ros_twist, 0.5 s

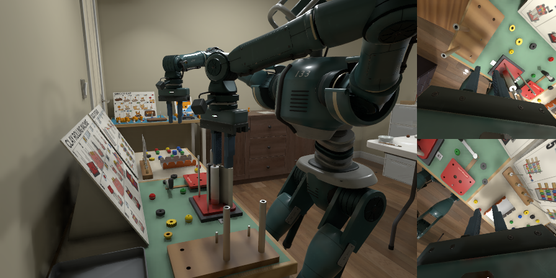R 456 -250 226, 0 0 -100, 87 -50 0, 26. L 429 200 191, 0 -1 -100, 38 -93 1, 28. Base. Camera 633 746 372, -29 -93 -22, -95 30 -1

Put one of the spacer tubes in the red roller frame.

right_twist: {linear: {x: 0.000, y: 0.000, z: 0.000}, angular: {x: 0.00, y: 0.00, z: 0.00}}
right_gripper: {position: 0.026}
left_twist: {linear: {x: 0.057, y: 0.182, z: -0.049}, angular: {x: 0.01, y: 0.01, z: -0.64}}
left_gripper: {position: 0.028}
cmd_vel: {linear: {x: 0.000, y: 0.000}, angular: {z: 0.000}}
